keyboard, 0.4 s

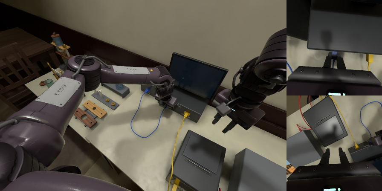R 264 390 225, 0 100 0, -56 0 83, 29. L 139 601 479, 21 93 29, 81 0 -59, 16. Base. Camera 652, 0 73 68, 100 0 0

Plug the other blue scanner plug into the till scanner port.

L> w1 z13
